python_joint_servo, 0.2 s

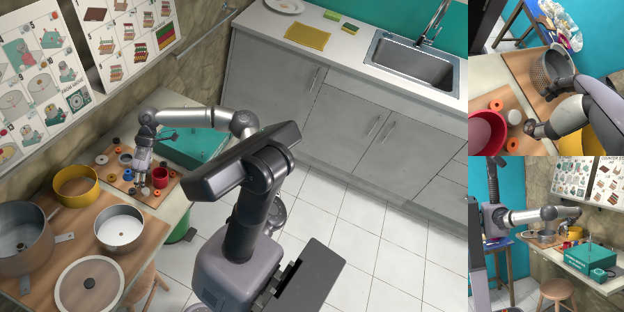R joints 110 46 61 85 -37 -76 -91, 474 -121 98, 0 0 -100, -45 90 0, 47, tips 13 9 104, 20 69 105, 5 69 105, -8 33 56. Torso joints 754. Base. Camera -66 347 1020, 31 -60 -74, -79 -60 16
arm.servo_j([1.926, 0.796, 1.073, 1.489, -0.638, -1.319, -1.587])
arm.gripper.move(0.047)
arm.move_thumb(0.013, 0.009, 0.104)
arm.move_index(0.020, 0.069, 0.105)
arm.move_middle(0.005, 0.069, 0.105)
arm.move_ring(-0.008, 0.033, 0.056)
torso.move(0.754)
base.move(0.000, 0.000, 0.000)

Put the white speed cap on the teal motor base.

arm.servo_j([1.890, 0.790, 1.058, 1.486, -0.648, -1.279, -1.614])
arm.gripper.move(0.041)
arm.move_thumb(0.013, 0.015, 0.104)
arm.move_index(0.020, 0.065, 0.105)
arm.move_middle(0.005, 0.066, 0.105)
arm.move_ring(-0.008, 0.033, 0.055)
